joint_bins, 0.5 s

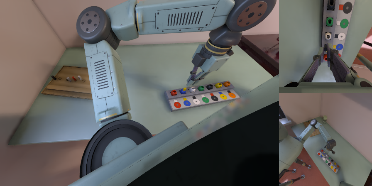R joints 5 114 68 115 59 98 -25, 354 -362 109, 0 1 -100, -98 21 0, 9. Torso joints 604. Base. Head -27 57. Camera 218 -32 428, 48 -24 -84, -45 -89 0

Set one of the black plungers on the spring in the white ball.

143 129 136 121 132 125 132 0 128 128 128 128 128 128
